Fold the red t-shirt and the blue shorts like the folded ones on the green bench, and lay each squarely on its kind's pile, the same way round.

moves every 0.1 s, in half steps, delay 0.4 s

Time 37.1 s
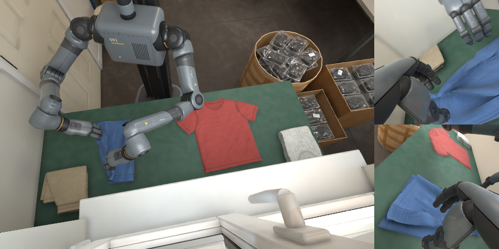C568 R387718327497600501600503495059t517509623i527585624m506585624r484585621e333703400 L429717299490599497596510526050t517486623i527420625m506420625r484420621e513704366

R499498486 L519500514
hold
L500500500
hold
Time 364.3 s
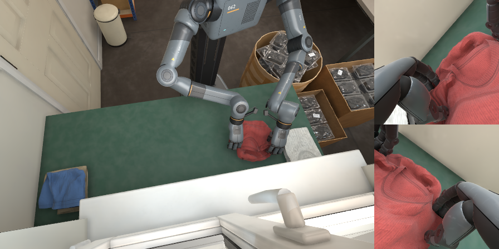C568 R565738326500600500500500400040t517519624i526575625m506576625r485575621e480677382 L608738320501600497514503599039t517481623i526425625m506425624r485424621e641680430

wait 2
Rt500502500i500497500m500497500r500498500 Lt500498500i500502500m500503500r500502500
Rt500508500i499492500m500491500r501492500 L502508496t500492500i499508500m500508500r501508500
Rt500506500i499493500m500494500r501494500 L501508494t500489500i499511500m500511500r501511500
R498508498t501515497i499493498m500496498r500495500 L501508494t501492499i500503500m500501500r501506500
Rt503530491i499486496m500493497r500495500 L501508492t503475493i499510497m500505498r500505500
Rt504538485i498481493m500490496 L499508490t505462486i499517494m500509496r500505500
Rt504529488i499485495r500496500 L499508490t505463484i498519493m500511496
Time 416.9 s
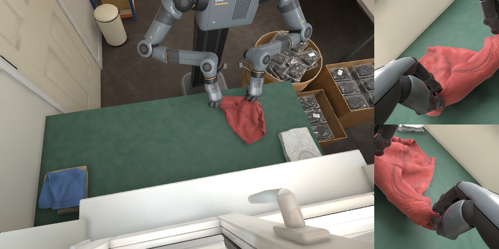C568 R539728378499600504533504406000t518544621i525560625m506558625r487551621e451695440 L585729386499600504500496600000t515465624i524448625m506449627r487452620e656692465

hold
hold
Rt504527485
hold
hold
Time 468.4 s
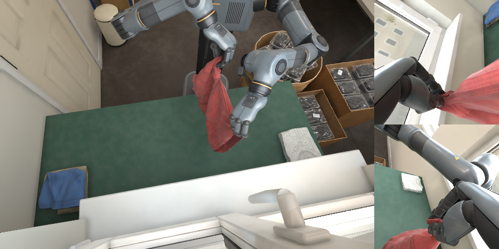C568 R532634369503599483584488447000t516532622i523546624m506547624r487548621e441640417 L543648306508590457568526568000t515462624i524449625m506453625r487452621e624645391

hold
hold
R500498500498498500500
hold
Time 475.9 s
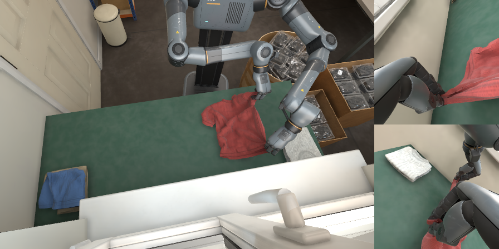C568 R593704374500600500528500404000t515532622i523546623m506547625r487549621e494663400 L597712310502599484576509565000t515462624i524449625m506452625r487452621e651662413

R534530503500496498500e528502505 L524524500
R532530501500494500500 L524526500502502498500
R532530501500494500500 L524526500502502500500
R534532501500494500500 L522526500502502500500
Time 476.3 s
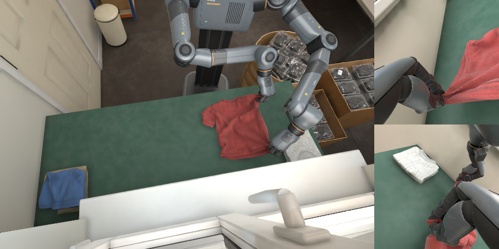C568 R600711374500600500531500405000t515532622i523546623m506547625r487549621e501665402 L602718310503599486577507564000t515462624i524449625m506452625r487452621e652662413

R534530501500494500500 L522526500502502500500
R532530501500494498500e528492505 L522526500502502500500
R530530499500494498500e528480501 L522524498502502500500
R530528499500494500500e532476501 L520524498502502500500
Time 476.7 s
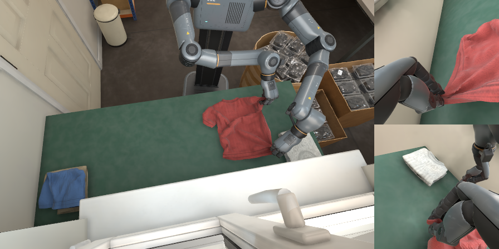C568 R607718374499600500534501406000t515532622i523546623m506547625r487548621e507666403 L608724310502599487578506563000t515462624i524449625m506452625r487452621e651664414

R524522500500496500500e526482503 L514520499
R516514500e518486502 L512514499
R508506501498498498500 L506504501500500498500
hold
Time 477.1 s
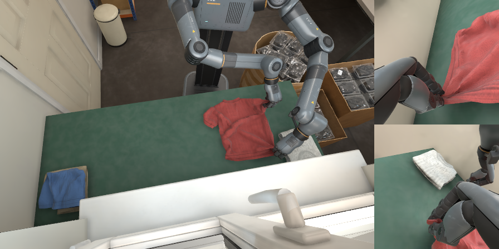C568 R614725374499600501539501408000t515532622i523546623m506547625r487548621e514663404 L612729310502599489579505562000t515462624i524449625m506452625r487452621e650666413

R498498500500500500500
hold
hold
hold
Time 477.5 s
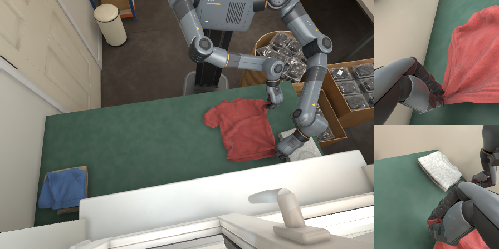C568 R617727374500600500540500409000t515532622i523546623m506547625r487548621e517661404 L614731310503599489579505562000t515462624i524449625m506452625r487452621e649666413

R496490500500496500500 L494494497502502500500
R488480499500494500500e483476486 L488488497502504500500
R480474496500492500500e476460479 L482482494502506500500
R476470498502488500500e468466481 L479480494502506500500
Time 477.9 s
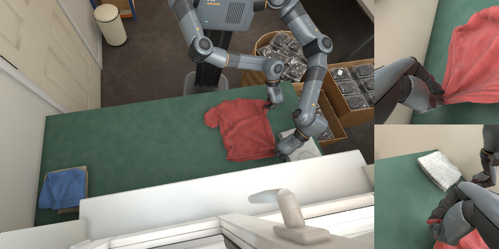C568 R617726374500600500540500408000t515532622i523546623m506547625r487548621e517661404 L614731310503599489579504562000t515462624i524449625m506452625r487452621e650666413

R472470497502486500500e462474482 L479482494502506500500
R472474495500488500500 L478486496502508500500
R470478495500488500500 L480492496502508500500
R468482495502488500500 L480494494
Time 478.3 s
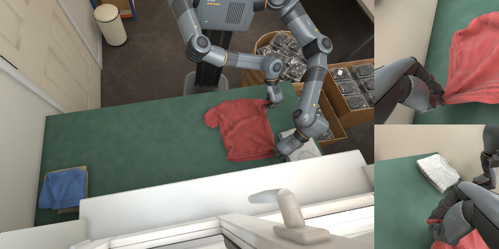C568 R613721374500600500546500411000t515532622i523546623m506547625r487548621e511655401 L611728309502600491581504559000t515462624i524449625m506452625r487452621e648665411

R466484495502488500500 L480498496500504500500
R462486494502488500500 L480500496502506500500
R460486494500488500500 L480500496502506500500
R461488492500488500500e456498498 L480500494500504500500
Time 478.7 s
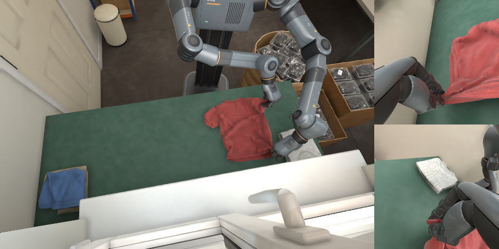C568 R607716373500600500555500416000t515532622i523546623m506547625r487548621e503651398 L606726308501600492584503555000t515462624i524449625m506452625r487452621e645665408

R461492492502488500500 L482500494500504500500
R460496494502488500500 L482500496502504500500
R462500494500488500500 L482502496502504500500
R462504494500488500500 L484502496500504500500
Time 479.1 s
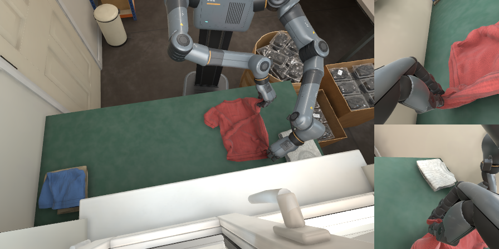C568 R598713371500600500562500422000t515532622i523546623m506547625r487548621e492650397 L602726307501600493586503552000t515462624i524449625m506452625r487452621e642665406

R460508494500488502500 L482506496500504500500
R460512494502488502500 L484508496
R463514492502490500500 L484510496502502500500
R464516494500490500500 L484510496
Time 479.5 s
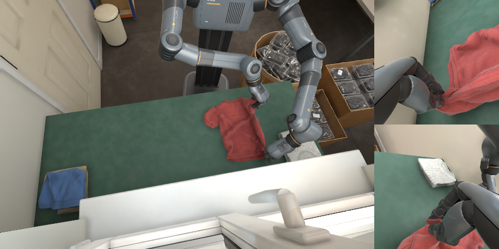C568 R590713369500600500569500428000t515532622i523546623m506547625r487548621e483649397 L598726306501600494587503549000t515462624i524449625m506452625r487452621e639665404

R464518494500488500500 L486512497500502500500
R464520494500488500500e471496507 L488512499500504500500
R468522495500488500500e477494506 L488510499
R470522495502490500500 L490510497502502500500
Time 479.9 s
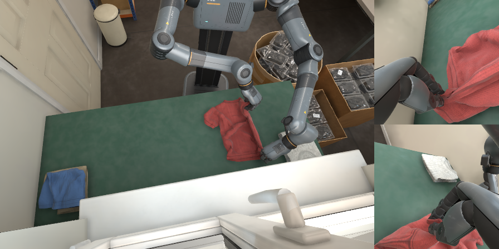C568 R581716368500600500575500434000t515532622i523546623m506547625r487548621e475649399 L595728305500600495588502548000t515462624i524449625m506452625r487452621e635666402

R472526495502490500500 L490510497
R472528495500490500500 L490510499502504500500
R474530497500490500500 L490510499
R476530498500490500500 L492510499
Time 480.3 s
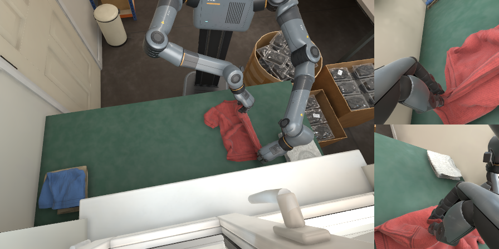C568 R574721366500600500581500441000t515532622i523546623m506547625r487548621e469648400 L592731304500600496589502546000t515462624i524449625m506452625r487452621e632667400

R482526498500492500500 L496508500500502498500
R488520499500494500500 L496506500
L498504500
hold
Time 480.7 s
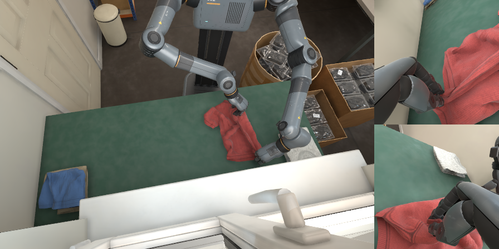C568 R569727365500600500585500448000t515532622i523546623m506547625r487548621e466650402 L590733304500600497590502544000t515462624i524449625m506452625r487452621e629667399

hold
hold
hold
R508492501500504500500 L502496500
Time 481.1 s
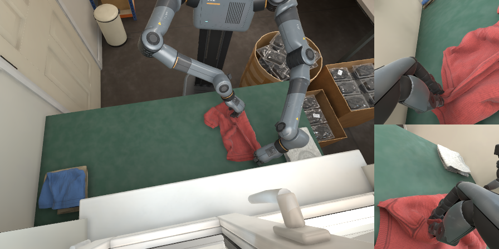C568 R567730365500600500587500450000t515532622i523546623m506547625r487548621e465650402 L590734304501600497590501544000t515462624i524449625m506452625r487452621e627667398

R516482504500506500500 L504494500
R523474506500508500500 L506492501
R530472505500510500500 L508490503500500502500
R534472505500512500500 L508490503
R536476506500512500500e527498491 L510490503
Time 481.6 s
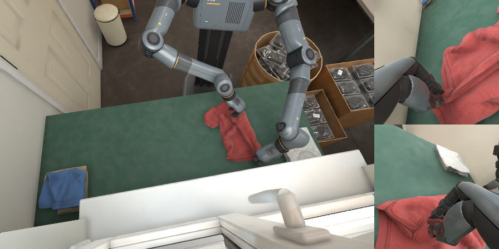C568 R569728365500600500585500448000t515532622i523546623m506547625r487548621e466650402 L590734304501600497590501544000t515462624i524449625m506452625r487452621e628667399

R538482506500512500500e529498491 L510490501
R537490508500512500500 L512492501
R539494508498510500500 L512492503500498500500
R541496508498510500500 L514492505
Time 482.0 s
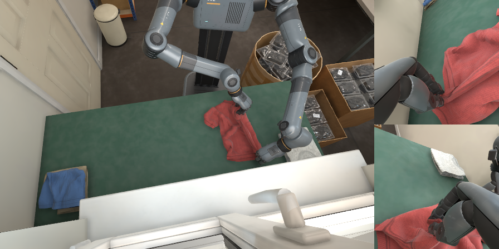C568 R576722367500600501581500441000t515532622i523546623m506547625r487548621e470650400 L592731304500600497590501544000t515462624i524449625m506452625r487452621e630667399

R541496508500512500500 L516490504500498500500
R543496508500512500500 L514492503500496500500
R543498508500512500500 L514494503
R541500510500512500500e547506497 L514496503500498500500
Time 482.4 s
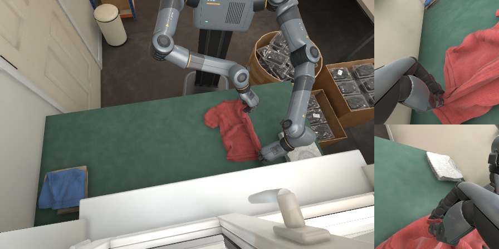C568 R585720368500600500576500435000t515532622i523546623m506547625r487548621e478652399 L595730305500600496590502545000t515462624i524449625m506452625r487452621e633666400

R539504508498510500500 L512496503500496500500
R539508508498510500500 L512496503e513494507
R537514508500510500500 L512496503498498500500e515492508
R535518508500510500500 L510498503498498500500
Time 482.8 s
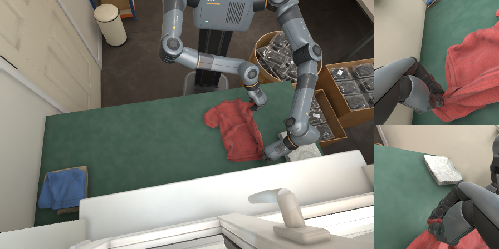C568 R594720370500600501569500428000t515532622i523546623m506547625r487548621e488654398 L598728306500600496589502546000t515462624i524449625m506452625r487452621e636666402

R527518507500508500500 L508500503498496500500
R520514506500506500500
L502500500
hold
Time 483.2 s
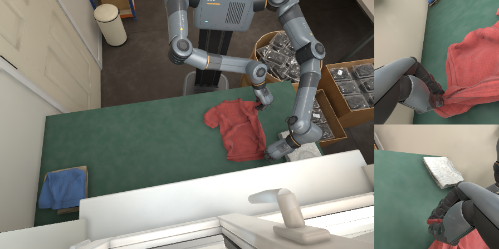C568 R603723372500600501563500423000t515532622i523546623m506547625r487548621e497658399 L600728306500600496587502549000t515462624i524449625m506452625r487452621e639665403

R500500500
hold
R502500502498500500500
R512500503498504500500 L512500503500498500500
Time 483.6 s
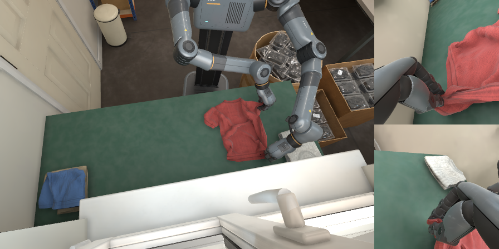C568 R605725372500600501561501421000t515532622i523546623m506547625r487548621e500659400 L601728306500600495587502550000t515462624i524449625m506452625r487452621e639665404

R523500506500508500500 L525502507498494500500
R535502508500512500500 L537506510498490500500
R543506510498516500500e553506513 L543508510498490500500
R543510510498516500500e559492512 L543512510496492500500
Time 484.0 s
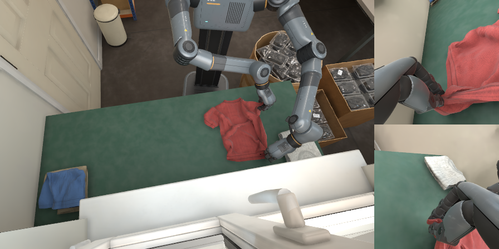C568 R606725373500600500560500420000t515532622i523546623m506547625r487548621e501660400 L602728307500600495586502550000t515462624i524449625m506452625r487452621e640665404

R539514508498512500500e557486512 L535512510496492500500
R531514507498510500500e543496514 L527510507
R521512506500508500500e531504513 L518508504498498500500
R510506503 L508504501
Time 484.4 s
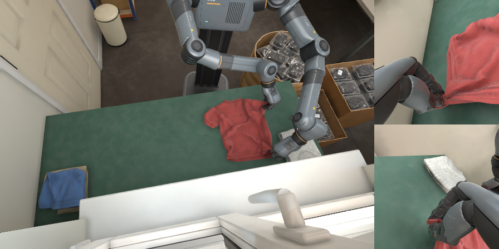C568 R615727375500600500552500414000t515533622i523546623m506547625r487548621e512660402 L611730309501600493583503556000t515462624i524449625m506453625r487452621e646666409

hold
L500500500
R500500500
hold
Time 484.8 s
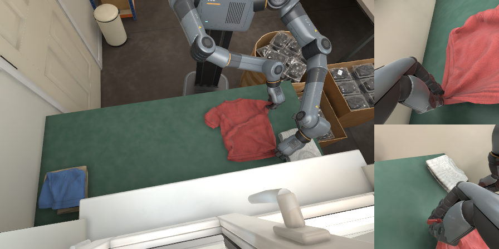C568 R620729376500600500547500412000t515533622i523546623m506547625r487548621e519660405 L615732310501600491581504558000t515462624i524449625m506453625r487452621e648666412

hold
R490496499500498500500 L494496499
R482492498 L488492497502502500500
R474488495500496500500 L482490494
R466488495500494500500 L480488494502504500500
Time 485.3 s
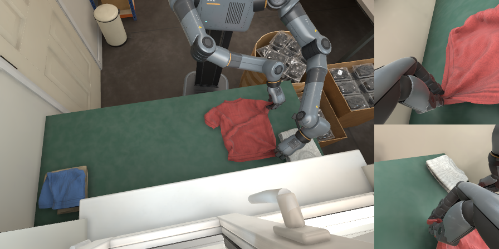C568 R620729376500600500547500412000t515533622i523546623m506547625r487548621e519660405 L615732310502600491581504558000t515462624i524449625m506453625r487452621e648666411

R465488492502494500500 L478490496502506500500
R464488494502494500500 L478492496
R466490495502492500500 L478494496502504500500
R464492494500492500500e461486488 L478494496502504500500
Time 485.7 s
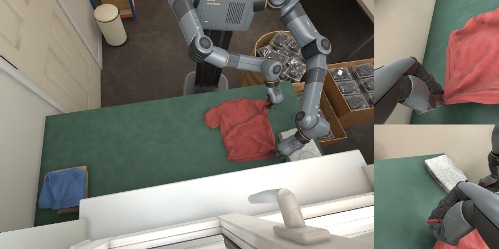C568 R616727375500600499549499413000t515533622i523546623m506547625r487548621e513658402 L612730309501600492582503557000t515462624i524449625m506453625r487452621e646666410

R463494492500492500500 L478498496500504500500
R463494492502494500500 L478498496500504500500
R464494494502494500500 L480498496502504500500
R464494494500492500500 L480498496502504500500
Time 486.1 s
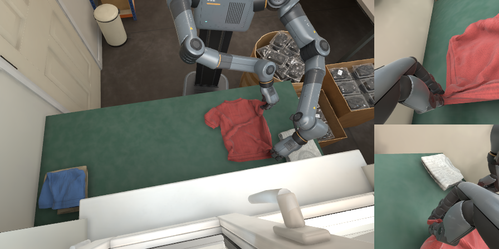C568 R608725373500600500554500416000t515533622i523546623m506547625r487548621e504656399 L608729308501600494584503554000t515462624i524449625m506453625r487452621e644666407

R462498494500492500500 L478500496502504500500
R462500494500492500500 L478500496500504500500
R463502492502492500500e462486498 L479502494500504500500
R465506492502490502500 L478506496
